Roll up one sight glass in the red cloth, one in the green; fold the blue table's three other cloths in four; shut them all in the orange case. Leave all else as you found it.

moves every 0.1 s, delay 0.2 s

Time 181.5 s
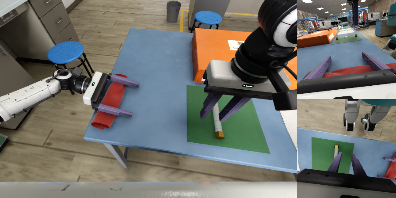C555 R545586297500600501401500515040e618527280 L488609329595527486485500401128e390570275 E500555

hold
L499499500
L497497500
L496492501
L496487501
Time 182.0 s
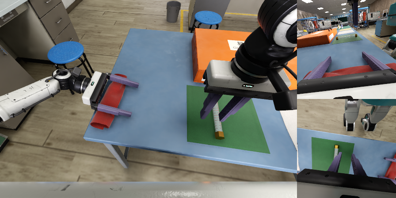C555 R545586297500600501401500515040e618527280 L487609329595527486485500401128e390570274 E500555

L495483501
L494481501
L493480501499500499500
L492481501
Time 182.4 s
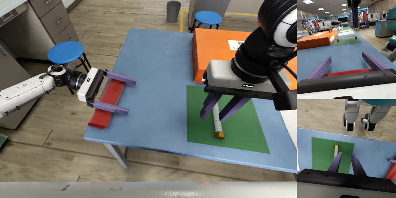C555 R545586297500600501401500515040e618527280 L485603329596526486485500401128e388568274 E500555

L489484502
L487487502
L484491503
L482493502
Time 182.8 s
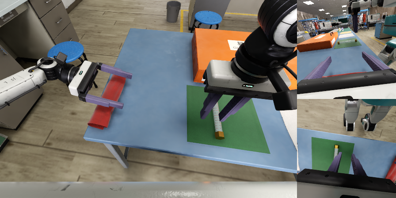C555 R545586297500600501401500515040e618527280 L481596330596525486486499401128e385564273 E500555

L480494503
L479494503
L479495503
L480496503
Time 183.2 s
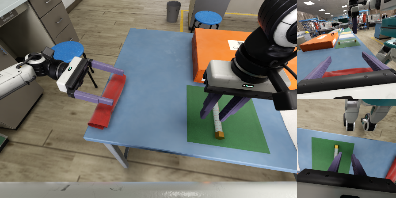C555 R545586297500600501401500515040e618527280 L473593331596525486486499401128e383562271 E500555

L480496504
L480495503
L482495502
L486496502
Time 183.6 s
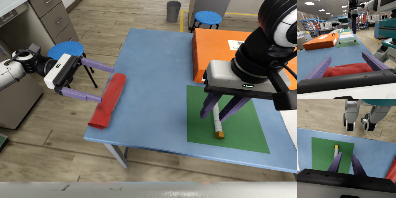C555 R545586297500600501401500515040e618527280 L464591332596525486486499401128e381560270 E500555

L490498502
L494499501
hold
L499500500
